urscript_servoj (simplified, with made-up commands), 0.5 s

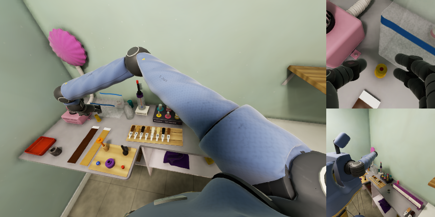R joints 95 -12 -114 72 -62 -25 -100, 901 311 114, 60 3 -80, 6 -100 1, 50, tips 0 -37 176, 15 36 178, -15 36 178. Torso joints 816. Head -19 44. Camera 136 -27 755, 68 -23 -70, -33 -95 0
servoj([1.6552, -0.2018, -1.9876, 1.2565, -1.0907, -0.4285, -1.7375])
rq_move(171)
set_thumb([0.000, -0.037, 0.176])
set_index([0.015, 0.036, 0.178])
set_middle([-0.015, 0.036, 0.178])
set_torso([0.816])
set_head([-0.3326, 0.7697])

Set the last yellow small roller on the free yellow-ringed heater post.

servoj([1.6238, -0.2059, -2.0100, 1.2440, -1.0646, -0.4476, -1.7441])
rq_move(185)
set_thumb([0.000, -0.032, 0.176])
set_index([0.015, 0.032, 0.178])
set_middle([-0.015, 0.032, 0.178])
